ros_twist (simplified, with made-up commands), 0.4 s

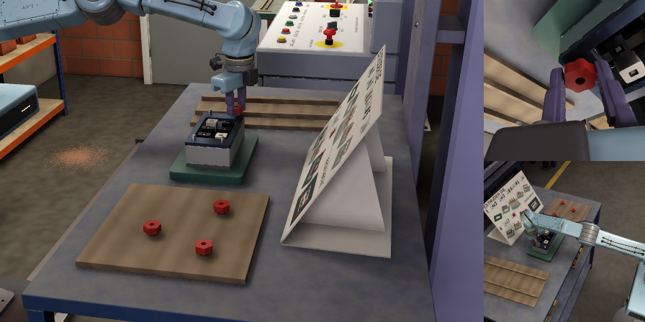R 778 48 102, 3 -1 -100, -49 -87 0, 29. Base. Camera 1025 -1317 615, -16 89 -43, 98 18 0

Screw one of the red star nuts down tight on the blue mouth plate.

twist: {linear: {x: 0.017, y: -0.021, z: 0.000}, angular: {x: 0.00, y: 0.02, z: -1.94}}
gripper: {position: 0.000}
cmd_vel: {linear: {x: 0.000, y: 0.000}, angular: {z: 0.000}}
